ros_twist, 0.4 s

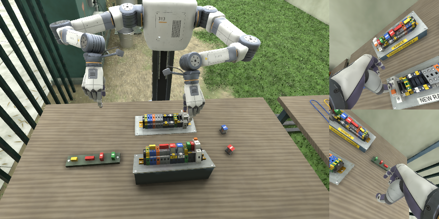R 560 -333 153, 0 0 -100, 100 -5 0, 35, tips 15 12 124, 15 81 125, 6 44 74, -10 40 66, -21 39 60. L 626 29 110, 0 0 -100, -99 -11 0, 32, tips 15 -14 124, 15 -79 126, 6 -44 74, -10 -41 66, -21 -39 59. Base. Camera 1140 -158 693, -68 11 -72, 10 99 5

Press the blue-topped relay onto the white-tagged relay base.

right_twist: {linear: {x: 0.000, y: 0.000, z: 0.000}, angular: {x: 0.00, y: 0.00, z: 0.00}}
right_gripper: {position: 0.035}
right_thumb: {thumb_x: 0.000, thumb_y: 0.000, thumb_z: 0.000}
right_index: {index_x: 0.000, index_y: 0.000, index_z: 0.000}
right_middle: {middle_x: 0.000, middle_y: 0.000, middle_z: 0.000}
right_ring: {ring_x: 0.000, ring_y: 0.000, ring_z: 0.000}
right_little: {little_x: 0.000, little_y: 0.000, little_z: 0.000}
left_twist: {linear: {x: 0.048, y: 0.275, z: 0.002}, angular: {x: 0.01, y: -0.01, z: 0.20}}
left_gripper: {position: 0.032}
left_thumb: {thumb_x: 0.000, thumb_y: 0.000, thumb_z: 0.000}
left_index: {index_x: 0.000, index_y: 0.000, index_z: 0.000}
left_middle: {middle_x: 0.000, middle_y: 0.000, middle_z: 0.000}
left_ring: {ring_x: 0.000, ring_y: 0.000, ring_z: 0.000}
left_little: {little_x: 0.000, little_y: 0.000, little_z: 0.000}
cmd_vel: {linear: {x: 0.000, y: 0.000}, angular: {z: 0.000}}
